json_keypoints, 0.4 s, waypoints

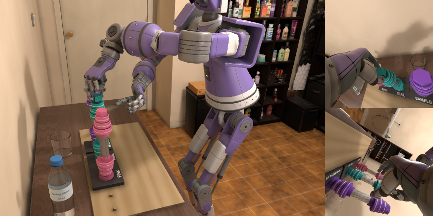R 458 65 177, 89 44 -15, -44 90 0, 67, tips 15 6 124, 21 88 126, 4 87 125, -13 88 122. L 579 195 294, 0 0 -100, -83 -56 0, 15, tips 16 -26 124, 16 -67 125, 7 -45 63, -10 -43 55. Base. Camera 666 1133 677, -30 -85 -42, -95 32 3
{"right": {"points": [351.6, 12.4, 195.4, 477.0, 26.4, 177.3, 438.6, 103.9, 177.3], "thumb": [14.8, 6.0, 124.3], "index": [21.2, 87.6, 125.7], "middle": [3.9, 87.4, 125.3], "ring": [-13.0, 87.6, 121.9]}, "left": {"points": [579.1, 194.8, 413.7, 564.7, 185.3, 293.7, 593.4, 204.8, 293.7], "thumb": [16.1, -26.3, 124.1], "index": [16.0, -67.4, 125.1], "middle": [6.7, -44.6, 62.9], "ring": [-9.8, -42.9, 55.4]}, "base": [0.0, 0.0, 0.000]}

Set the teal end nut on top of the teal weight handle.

{"right": {"points": [349.4, 51.4, 195.3, 475.5, 57.4, 177.2, 442.2, 137.0, 177.3], "thumb": [14.9, 6.1, 124.0], "index": [21.2, 87.7, 125.3], "middle": [3.9, 87.7, 125.3], "ring": [-13.0, 86.9, 121.9]}, "left": {"points": [579.2, 194.3, 412.7, 568.5, 193.6, 292.7, 588.8, 193.9, 292.6], "thumb": [17.8, -42.7, 119.6], "index": [17.4, -49.9, 120.1], "middle": [6.7, -44.6, 62.8], "ring": [-9.8, -42.1, 56.2]}}
